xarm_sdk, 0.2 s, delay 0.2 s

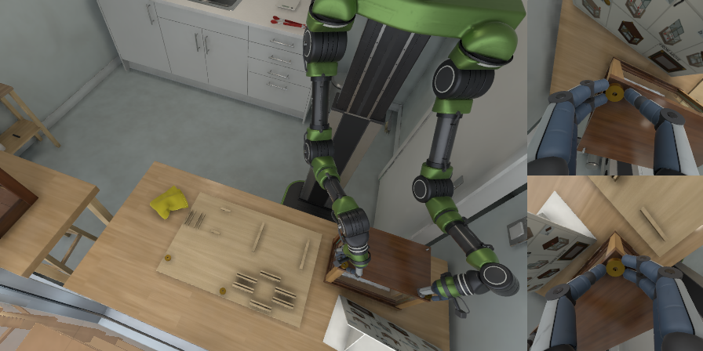R 604 98 1067, 0 0 -100, -64 -76 0, 22, tips 0 -21 144, 12 17 145, -12 18 146. L 602 389 1067, 0 1 -100, 34 -94 -1, 21, tips 0 21 144, 12 -17 145, -12 -17 146. Base. Camera 983 -137 2038, -53 -14 -83, -34 94 6
right.set_servo_cartesian([604.3, 98.2, 1066.7, -179.9, 0.1, -40.1])
right.set_gripper_position(147)
right.move_thumb(0.0, -21.1, 144.0)
right.move_index(11.5, 17.5, 145.3)
right.move_middle(-11.5, 18.2, 146.2)
left.set_servo_cartesian([602.5, 388.9, 1067.4, -179.6, -0.2, 19.8])
left.set_gripper_position(143)
left.move_thumb(0.0, 21.0, 143.9)
left.move_index(11.5, -17.1, 145.3)
left.move_middle(-11.5, -17.4, 145.8)
base.move(0.0, 0.0, 0.0)

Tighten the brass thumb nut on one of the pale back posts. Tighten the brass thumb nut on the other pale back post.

right.set_servo_cartesian([604.4, 97.9, 1066.7, -180.2, 0.0, 16.4])
right.set_gripper_position(148)
right.move_thumb(0.0, -20.2, 143.8)
right.move_index(11.5, 17.0, 145.0)
right.move_middle(-11.5, 17.7, 146.0)
left.set_servo_cartesian([601.9, 389.2, 1067.3, -179.7, -0.4, 76.1])
left.move_thumb(0.0, 20.4, 143.7)
left.move_index(11.5, -17.4, 145.2)
left.move_middle(-11.5, -17.0, 145.1)
base.move(0.1, 0.2, 0.0)
